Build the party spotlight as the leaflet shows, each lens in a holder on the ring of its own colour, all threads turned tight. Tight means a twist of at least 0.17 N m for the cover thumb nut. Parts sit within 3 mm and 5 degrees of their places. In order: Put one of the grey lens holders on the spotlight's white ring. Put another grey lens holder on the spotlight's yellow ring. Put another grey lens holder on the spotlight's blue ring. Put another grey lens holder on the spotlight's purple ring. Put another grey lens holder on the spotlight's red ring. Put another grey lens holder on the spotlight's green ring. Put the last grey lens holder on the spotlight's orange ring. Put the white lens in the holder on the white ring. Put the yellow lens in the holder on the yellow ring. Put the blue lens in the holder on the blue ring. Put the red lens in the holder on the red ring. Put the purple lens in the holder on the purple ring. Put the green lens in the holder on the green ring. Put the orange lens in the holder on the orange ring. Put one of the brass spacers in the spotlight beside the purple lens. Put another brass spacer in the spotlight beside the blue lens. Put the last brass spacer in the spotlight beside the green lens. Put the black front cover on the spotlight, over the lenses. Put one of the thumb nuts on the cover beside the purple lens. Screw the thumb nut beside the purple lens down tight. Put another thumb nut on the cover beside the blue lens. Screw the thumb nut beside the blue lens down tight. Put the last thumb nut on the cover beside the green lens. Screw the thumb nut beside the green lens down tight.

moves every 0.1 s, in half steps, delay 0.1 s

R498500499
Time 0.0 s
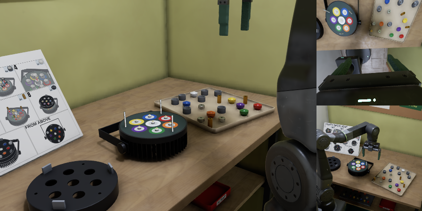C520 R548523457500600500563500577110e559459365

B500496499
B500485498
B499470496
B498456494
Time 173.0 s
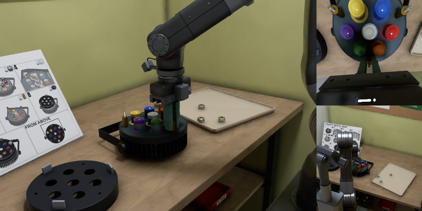C520 R505581437500600500567500574014e566462402

hold
R500502500500500500512
hold
hold
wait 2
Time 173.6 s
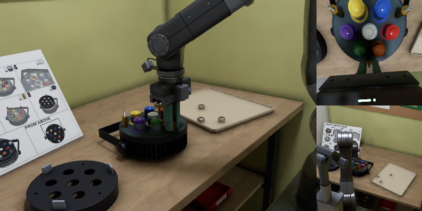C520 R505581437500600500567500574026e566462402

hold
R503486500
R503462500
R495438493500502500500
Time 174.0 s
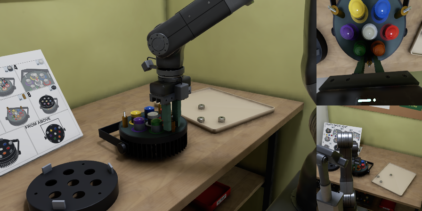C520 R505578437500600500567500574026e569462401

R484422485500504500500
R465434467500510500500
R440466447500516500500
R424492435498522499500
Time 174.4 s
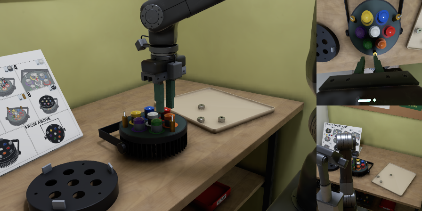C520 R497565430500600501572500569026e572461399

R419500431498522499500
R422500431500522500500
R422500431500522500500
R425506433499522502500
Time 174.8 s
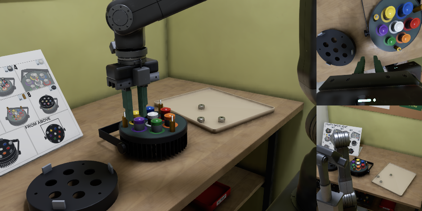C520 R479565414501600501583499556026e559464396

R432516441499520502500
R452530457499516502500
R475548477
R491556493
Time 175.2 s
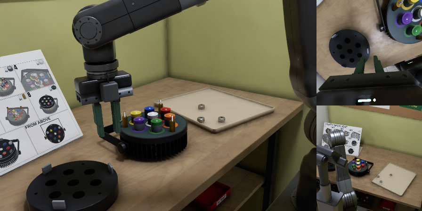C520 R468572405501600500589499546026e548468393

R501558498
R503546500
R502524501
hold
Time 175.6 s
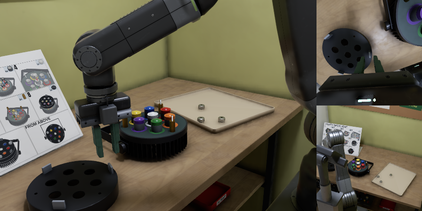C520 R467581404500600500589500546026e543471392

R504500501
hold
hold
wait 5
R504514501
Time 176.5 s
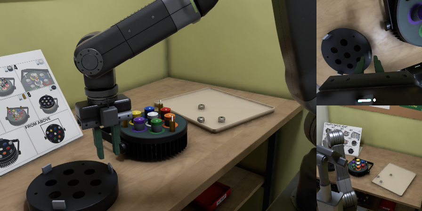C520 R468582405500600500589500546026e543471392

R504532501
R502542501
R502540501
R503526500
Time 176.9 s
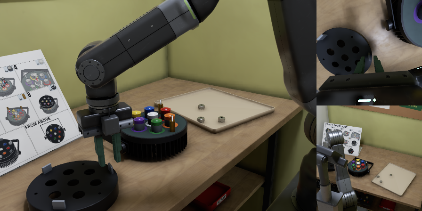C520 R468589405500600500589500546026e539473392

R503510500
hold
hold
hold
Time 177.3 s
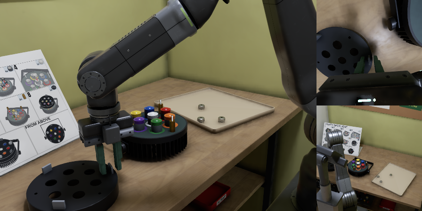C520 R468591405500600500589500546026e538474392

R502500501500500500474
hold
R503498500
hold
hold
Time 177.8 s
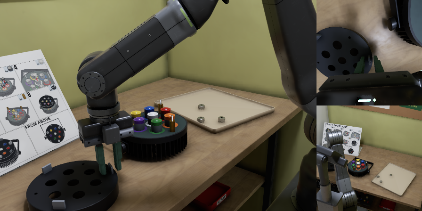C520 R468591404500600500589500546007e538474392

hold
hold
hold
R502486501
R502464501
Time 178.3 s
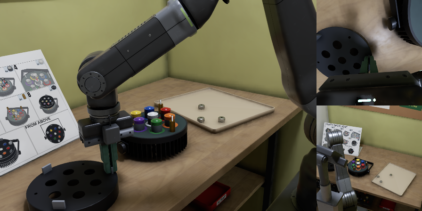C520 R468591404501600500589499546004e538473392

R502434501
R503410500
R504398501
R506394502
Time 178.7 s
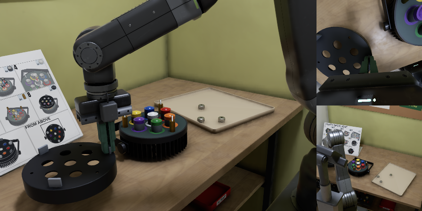C520 R468573405501600500589499546004e548469392

R516408515499502502500
R533432536499506502500
R546458554500508500500
R556482562500510500500
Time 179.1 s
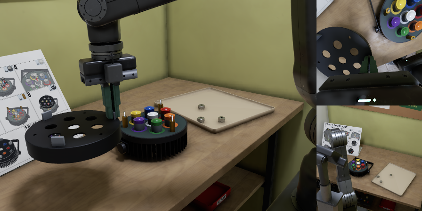C520 R474558412500600500590500543004e558464395

R559496564502510501500
R560500566502510501500
R560500566500510500500
R559500567500510500500
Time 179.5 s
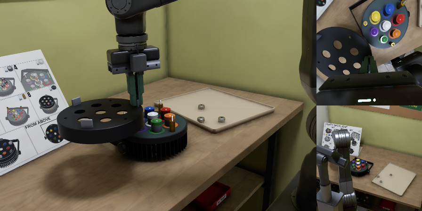C520 R487558426500600500593500536004e567462398

R558500566500508500500
R559498564500508500500
R560498566502510501500
R560500566502510501500
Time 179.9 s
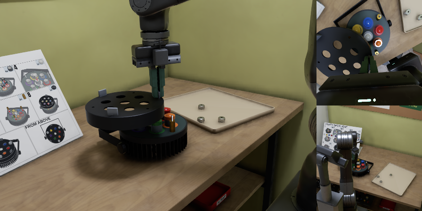C520 R500558440500600500596500529004e574461400

R557500563500510500500
R554500561500510500500
R544508550502508501500
R530522534
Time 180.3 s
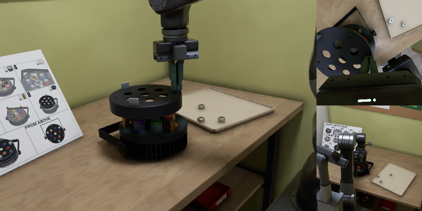C520 R511559453500600500597500522004e577460402

R516534515
R505540504
R500532500
R500518500
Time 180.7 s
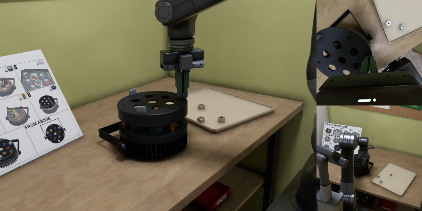C520 R513567456500600501597499522004e574461404

R501506498
hold
hold
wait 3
R498498499
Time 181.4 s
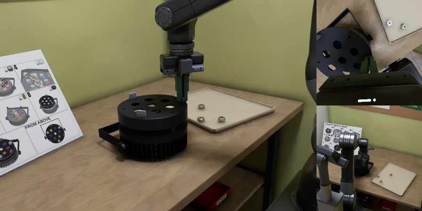C520 R513568455500600501597500522004e573461405

hold
hold
hold
R503502500499502502500
R503508500498502503500
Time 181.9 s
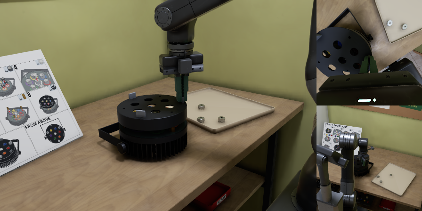C520 R513568455500600500598500522004e573461405

R501510498
R501510498
R501512498
R503514500
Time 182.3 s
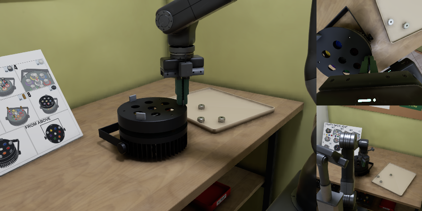C520 R513571455499600500598501521004e572461406

R501512498
R501510498
R500506500
R500504500
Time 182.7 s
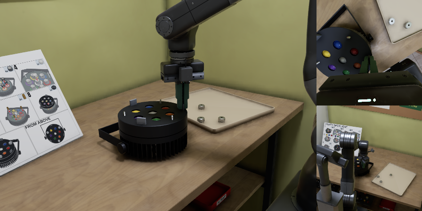C520 R513574455499600500598501521004e571462406

hold
hold
R501502498498500499529
hold
hold
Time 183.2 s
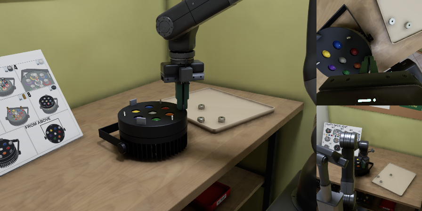C520 R513574455499600500598501521004e571462406

hold
R502500501500500500500
hold
R503486500
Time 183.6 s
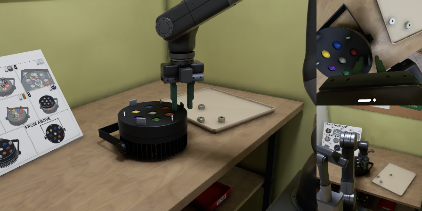C520 R513574455499600499598501521033e570462406

R501464498
R509454507500494500500
R525460520500484500500
R538472533500474500500
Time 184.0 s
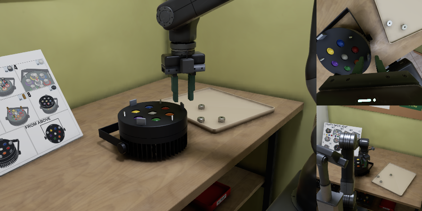C520 R515566457499600499596501527033e575461404

R547488540501468498500
R554496545501466498500
R555500546501464498500
R555500546500464500500
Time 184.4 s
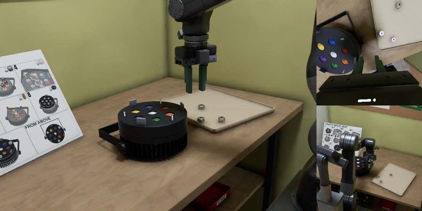C520 R526565467500600500586500551033e578460406

R552500547500464500500
R552498547501464498500
R554498545501464498500
R552502544501464498500
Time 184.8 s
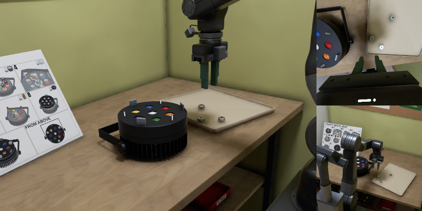C520 R538564477500600499569501572033e580461408

R546508539503466500500
R536520531503474500500
R527536521501484498500
R514550511
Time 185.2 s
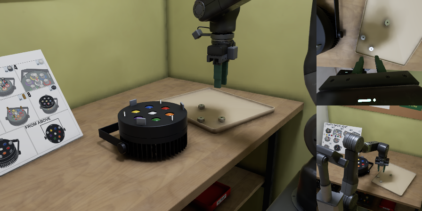C520 R546569485500600500554500584033e579461413

R505558504500498500500
R502560501
R501558498
R501542498
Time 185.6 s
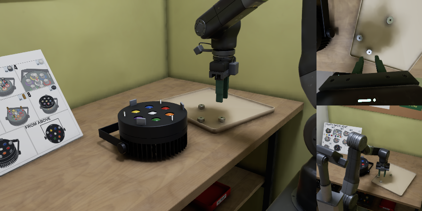C520 R547582485500600500553500585033e574464420

R501522498
R500508500
hold
hold
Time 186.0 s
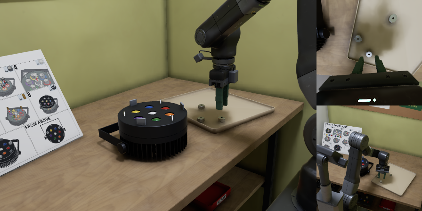C520 R547586485500600500553500585033e572464422

hold
R501518498
R501540498
R502548497
R502546497
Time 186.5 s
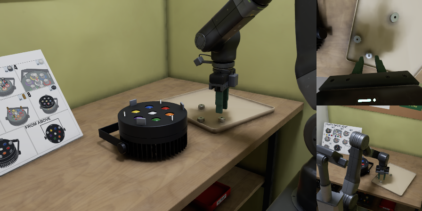C520 R547591485500600500553500585033e569466426

R501530498
R501514498
hold
hold
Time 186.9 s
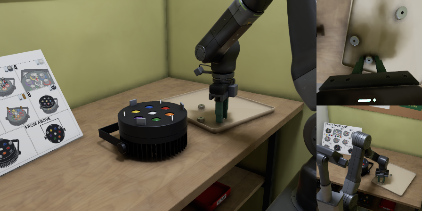C520 R547597485500600500553500585033e568468429

hold
R501498498500500500467
hold
R500500500
hold
